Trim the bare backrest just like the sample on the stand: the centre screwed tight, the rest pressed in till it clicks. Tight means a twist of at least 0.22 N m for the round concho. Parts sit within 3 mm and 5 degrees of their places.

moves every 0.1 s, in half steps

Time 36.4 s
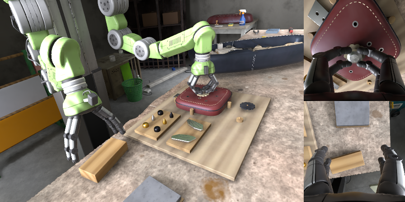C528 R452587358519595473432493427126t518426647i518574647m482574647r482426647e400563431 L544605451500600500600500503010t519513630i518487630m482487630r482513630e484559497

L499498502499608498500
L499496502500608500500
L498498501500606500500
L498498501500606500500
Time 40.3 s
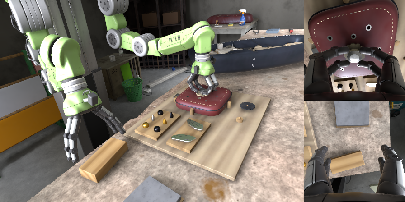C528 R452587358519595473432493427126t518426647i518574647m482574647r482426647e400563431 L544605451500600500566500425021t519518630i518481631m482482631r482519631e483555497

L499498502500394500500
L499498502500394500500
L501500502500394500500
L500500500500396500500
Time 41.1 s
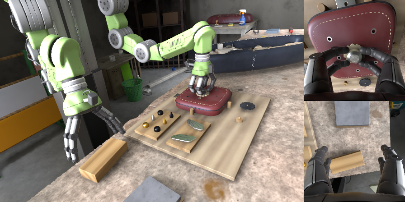C528 R452587358519595473432493427126t518426647i518574647m482574647r482426647e400563431 L544605451500600500567500574021t519518630i518481631m482482631r482519631e485562496

L499498502500394500500
L499498502500394500500
L498498501500394500500
L498500501500394500500
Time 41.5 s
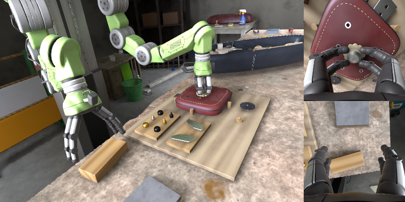C528 R452587358519595473432493427126t518426647i518574647m482574647r482426647e400563431 L544605451500600500495500600021t519518630i518481631m482482631r482519631e485566496

L498500501499394498500
L499498502499394498500
L499498502500394500500
L499498502498394501500
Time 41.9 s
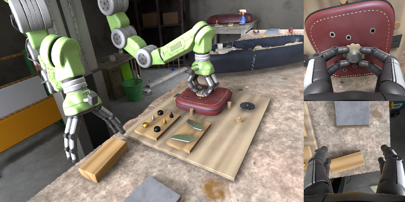C528 R452587358519595473432493427126t518426647i518574647m482574647r482426647e400563431 L544605451500600500432500573021t519518630i518481631m482482631r482519631e486569495

L499498502498394501500
L499498502500418500500
L498500501500460500500
L498498501
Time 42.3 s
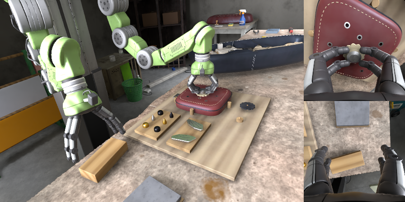C528 R452587358519595473432493427126t518426647i518574647m482574647r482426647e400563431 L544605451500600500403500524021t519518630i518481631m482482631r482519631e487570495

hold
Lt500495500i500505500m500505500r500495500
hold
Li500505500m500505500r500495500
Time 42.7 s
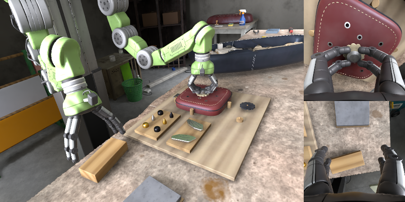C528 R452587358519595473432493427126t518426647i518574647m482574647r482426647e400563431 L544605451500600500403500525014t519514631i518485631m482485631r482515631e487570495

Lt500502500i500500499m500499500r500495500
Lt500500499i500504498m500504498r500496498
Lt500496497i500508495m500509495r500493495
Lr500493495
Li500509496r500493496
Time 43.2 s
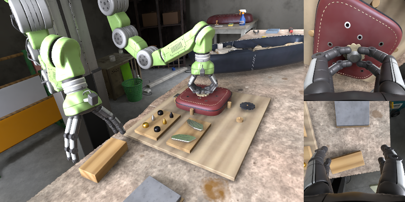C528 R452587358519595473432493427126t518426647i518574647m482574647r482426647e400563431 L544605451500600500403500525012t519514629i518486630m482487630r482513630e487570495

L498498501500524500500r500492496
L498498501500566500500
L496498501500596500500t499496498i500509495m500507496
L496498501500606500500i500510495m500508496r500490495
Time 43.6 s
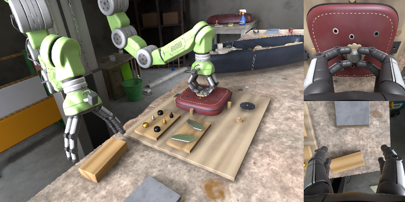C528 R452587358519595473432493427126t518426647i518574647m482574647r482426647e400563431 L544605451500600500428500569011t518513629i518486630m482488630r482513630e486569495

L496498501500606500500t500495497i500511494m500509495
L496498501500606500500
L496498501500608500500
L497498503500608500500
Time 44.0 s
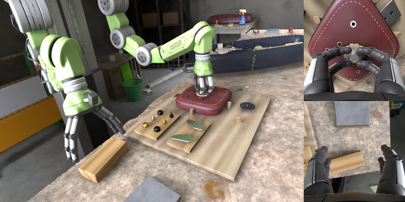C528 R452587358519595473432493427126t518426647i518574647m482574647r482426647e400563431 L544605451500600500489500599011t519513629i518486630m482488630r482513630e486566496

L497498503499608498500
L497498503499606498500
L499498502502606499500
L499498502502608499500
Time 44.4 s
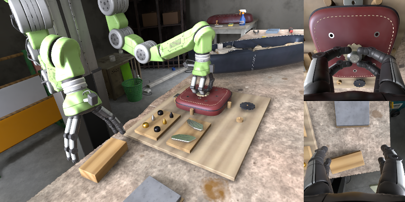C528 R452587358519595473432493427126t518426647i518574647m482574647r482426647e400563431 L544605451500600500571500571011t519513629i518486630m482488630r482513630e485564496

L499498502500608500500
L499498502500606500500
L499498502500606500500
L499498502499608498500
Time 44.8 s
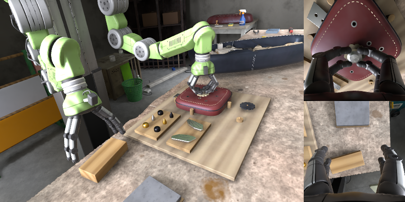C528 R452587358519595473432493427126t518426647i518574647m482574647r482426647e400563431 L544605451500600500600500499011t519513629i518486630m482488630r482513630e484560497

L499498502499608498500
L499498502500608500500
L499498502500606500500
L499498502500606500500
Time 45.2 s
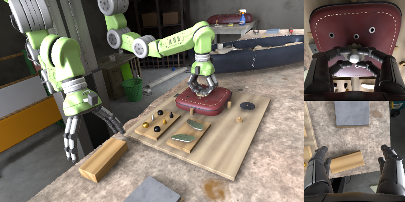C528 R452587358519595473432493427126t518426647i518574647m482574647r482426647e400563431 L544605451500600500569500428011t519513629i518486630m482488630r482513630e484557497

L499498502500606500500
L498498501500608500500
L498498501499608498500
L498498501500608500500
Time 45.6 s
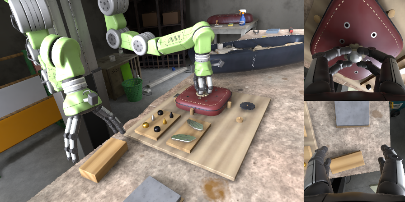C528 R452587358519595473432493427126t518426647i518574647m482574647r482426647e400563431 L544605451500600500496500400011t519513629i518486630m482488630r482513630e483553497

L498498501500608500500
L498498501500608500500
L498498501498606501500
L498498501500606500500
